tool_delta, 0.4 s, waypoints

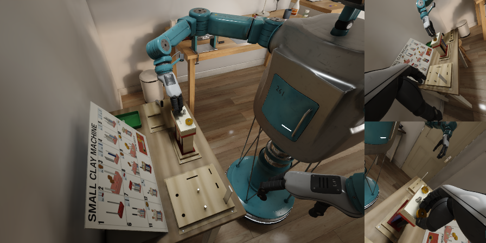R -41 471 528, 0 100 0, 33 0 -94, 23, tips 14 27 124, 25 64 125, 6 65 125. L 222 415 144, -1 100 0, 90 0 -44, 84, tips 15 3 124, 21 -96 125, 4 -96 125. Base. Camera 667, -2 72 69, 100 3 0

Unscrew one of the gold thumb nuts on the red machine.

R500501492500499544513t500493499i500508500m500507500 L500500500500500500501t500500500i500500500m500500500 B500500500
